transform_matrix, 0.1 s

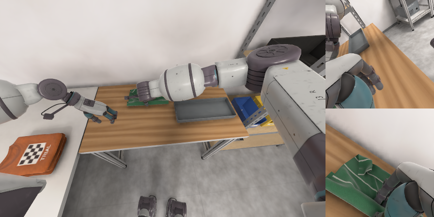R 652 179 822, 1 1 -100, 98 21 1, 16, tips 21 37 154, 30 73 155, 6 73 155. L 443 356 889, 0 0 -100, -20 98 0, 49, tips 21 -23 153, 30 -92 155, 6 -92 155. Camera 186 9 1434, 57 7 -82, 13 -99 0
right matrix: -0.208 0.978 0.010 0.652 0.978 0.208 0.006 0.179 0.003 0.011 -1.000 0.822; gripper: 0.016; thumb: 0.021 0.037 0.154; index: 0.030 0.073 0.155; middle: 0.006 0.073 0.155
left matrix: -0.980 -0.200 0.002 0.443 -0.200 0.980 -0.002 0.356 -0.001 -0.002 -1.000 0.889; gripper: 0.049; thumb: 0.021 -0.023 0.153; index: 0.030 -0.092 0.155; middle: 0.006 -0.092 0.155

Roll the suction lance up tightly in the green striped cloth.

right matrix: -0.208 0.978 0.008 0.651 0.978 0.208 0.005 0.179 0.003 0.009 -1.000 0.835; gripper: 0.001; thumb: 0.024 0.067 0.145; index: 0.029 0.056 0.149; middle: 0.007 0.063 0.151
left matrix: -0.980 -0.200 0.002 0.443 -0.200 0.980 -0.002 0.356 -0.001 -0.003 -1.000 0.889; index: 0.030 -0.093 0.155
